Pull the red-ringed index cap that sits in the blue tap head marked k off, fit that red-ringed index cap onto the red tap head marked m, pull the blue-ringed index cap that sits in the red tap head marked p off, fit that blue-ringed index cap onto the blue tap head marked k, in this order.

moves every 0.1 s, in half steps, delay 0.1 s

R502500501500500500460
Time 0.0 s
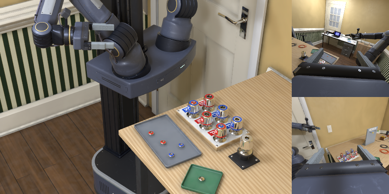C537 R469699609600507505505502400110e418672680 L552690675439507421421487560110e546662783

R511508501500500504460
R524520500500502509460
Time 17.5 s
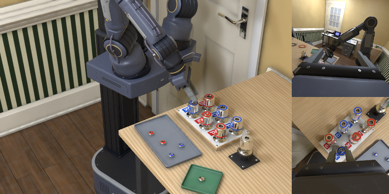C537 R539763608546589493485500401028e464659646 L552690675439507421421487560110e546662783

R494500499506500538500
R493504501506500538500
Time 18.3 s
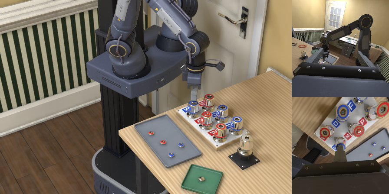C537 R538766608500600500485500401000e487661646 L553690675439507421421487560110e546662783

R497518501
R497522501
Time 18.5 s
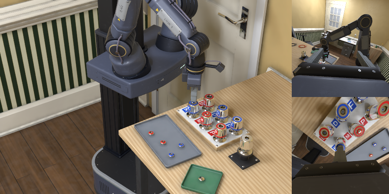C537 R538767608500600500485500401000e488661646 L552690675439507421421488560110e546662783

R497526501
R497526501
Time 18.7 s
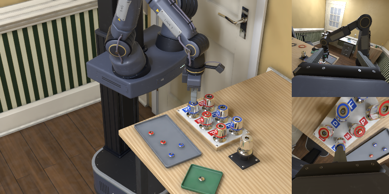C537 R538768608500600500485500401000e488661646 L552690675439507421421487560110e546662783

hold
R499514502
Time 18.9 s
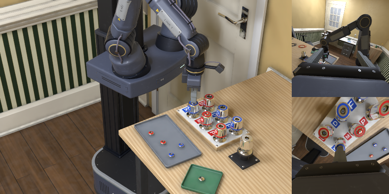C537 R538768608500600499485499401000e488662646 L552690676439507421421488560110e546662783

R499504502
R499502502
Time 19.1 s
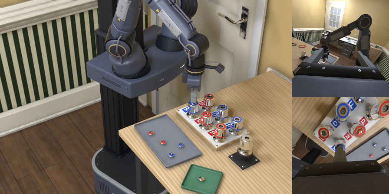C537 R538768608500600500485499401000e488662646 L552690675439507421421487560110e546662783

hold
hold
hold
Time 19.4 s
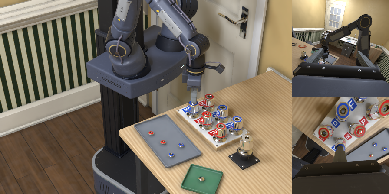C537 R538768608499600500485500401000e488662646 L552690675439507421421487560110e546662783

R502486501498500490540
R502470501498500481540
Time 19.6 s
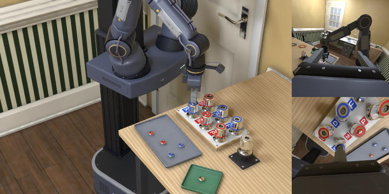C537 R538767607502600499485500401000e487661646 L553690675439507421421487560110e546662783

R492458503498500477540
R483454503497500474540
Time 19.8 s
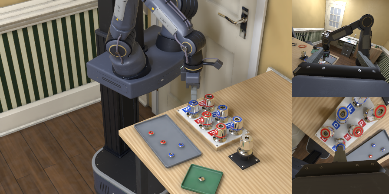C537 R538764608508600499485500401000e484660646 L553690675439507421421487560110e546662783

R475454506496500471540
R468456507495500469540
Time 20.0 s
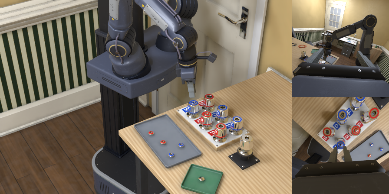C537 R535758608521598497485500401034e469658648 L552690675439507421421487560110e546662783

R461456508493500468540
R456454508494500466532
